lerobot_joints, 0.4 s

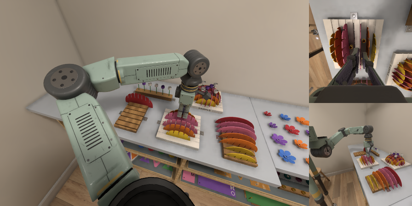R joints -40 108 79 119 69 90 31, 601 -157 87, 0 0 -100, 93 -36 0, 8. Torso joints 561. Base. Camera 238 -5 514, 72 -4 -70, -6 -100 0
{"j1.pos": -40.2, "j2.pos": 108.5, "j3.pos": 79.4, "j4.pos": 118.6, "j5.pos": 68.7, "j6.pos": 89.9, "j7.pos": 30.8, "grip.pos": 7, "t1.pos": 561.2, "forward.pos": 0.0, "left.pos": 0.0, "turn_left.pos": 0.0}

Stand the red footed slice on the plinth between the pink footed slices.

{"j1.pos": -42.0, "j2.pos": 109.8, "j3.pos": 76.0, "j4.pos": 115.7, "j5.pos": 65.9, "j6.pos": 93.1, "j7.pos": 34.1, "grip.pos": 7, "t1.pos": 561.2, "forward.pos": -0.1, "left.pos": -0.2, "turn_left.pos": 0.0}
